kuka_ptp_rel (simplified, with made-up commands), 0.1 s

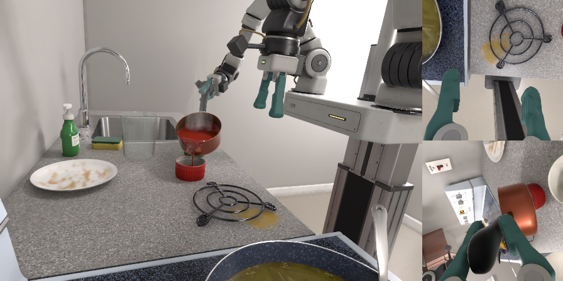R joints 9 29 -24 132 -79 -71 110, 444 -221 1131, 68 60 -42, -26 -34 -90, 16. L joints 4 16 0 112 2 50 -15, 446 200 1161, 4 -3 -100, -17 -99 2, 72. Torso joints 818. Camera 700 617 1221, -32 -91 -27, -95 31 8

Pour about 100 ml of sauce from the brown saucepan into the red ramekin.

R: PTP_REL {A1 -0.31, A2 -0.45, A3 -0.10, A4 0.17, A5 -0.19, A6 0.67, A7 0.35}
R: GRIP(0.4)
